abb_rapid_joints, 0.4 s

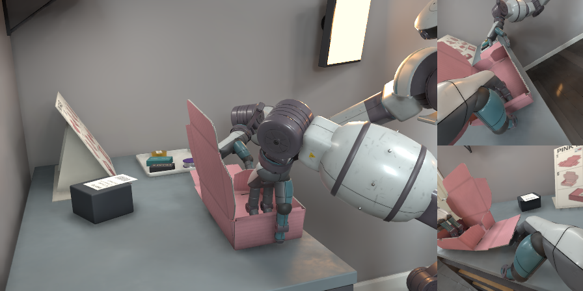R joints 80 47 -37 111 75 -58 50, 751 -90 891, -13 70 -70, 98 18 0, 52, tips 21 22 153, 30 94 154, 5 95 155. L joints 95 48 -42 94 93 -90 -41, 760 257 889, -1 8 -100, -19 98 8, 35, tips 21 -31 152, 30 -86 153, 6 -89 154. Torso joints 290. Base. Camera 1027 1145 1283, -18 -96 -22, -98 19 -5
T_ROB_R: MoveAbsJ [79.6,47.4,-37.4,111.3,74.8,-57.5,49.8], vmax, fine, tool0;
T_ROB_R: g_MoveTo 52.2;
T_ROB_R: Set_thumb [21.4,21.6,153.1];
T_ROB_R: Set_index [30.1,93.7,154.1];
T_ROB_R: Set_middle [5.3,94.9,155.0];
T_ROB_L: MoveAbsJ [95.5,48.3,-42.4,93.9,93.1,-89.8,-41.5], vmax, fine, tool0;
T_ROB_L: g_MoveTo 35.4;
T_ROB_L: Set_thumb [21.0,-31.4,152.4];
T_ROB_L: Set_index [29.9,-85.9,153.3];
T_ROB_L: Set_middle [5.6,-88.7,154.1];
Set_torso [289.9];
Set_base [0.0,0.0,0.0];

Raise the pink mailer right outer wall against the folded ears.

T_ROB_R: MoveAbsJ [79.4,47.1,-36.6,109.2,80.2,-55.8,38.6], vmax, fine, tool0;
T_ROB_R: g_MoveTo 52.5;
T_ROB_R: Set_thumb [21.6,21.8,153.1];
T_ROB_R: Set_index [30.0,94.7,154.1];
T_ROB_R: Set_middle [5.4,95.5,155.2];
T_ROB_L: MoveAbsJ [96.9,45.7,-45.4,93.7,89.2,-91.5,-39.1], vmax, fine, tool0;
T_ROB_L: g_MoveTo 59.1;
T_ROB_L: Set_thumb [21.0,-22.4,152.7];
T_ROB_L: Set_index [28.9,-106.0,153.3];
T_ROB_L: Set_middle [5.6,-96.7,154.1];
